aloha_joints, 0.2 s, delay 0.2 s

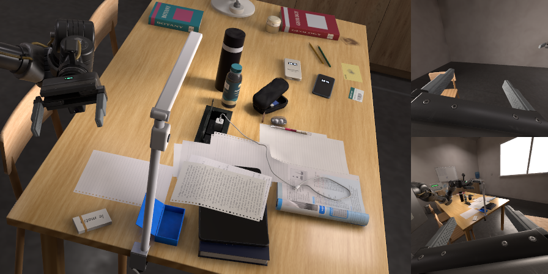R joints 58 34 -32 108 -55 26 -114, 504 -56 433, -7 99 -7, 99 8 11, 110. L joints -14 55 59 130 -57 8 -110, 443 458 431, 88 -46 -7, -46 -84 -27, 110. Torso joints 731. Camera 1160 182 1072, -58 50 -64, 55 82 15
[-0.237, 0.951, 1.035, 2.275, -0.997, 0.146, -1.923, 1.00, 1.012, 0.595, -0.563, 1.878, -0.967, 0.459, -1.997, 1.00, 0.731]

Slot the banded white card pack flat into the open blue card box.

[-0.265, 0.859, 0.990, 2.257, -0.987, 0.145, -2.051, 1.00, 0.999, 0.597, -0.570, 1.877, -0.961, 0.459, -2.012, 1.00, 0.772]
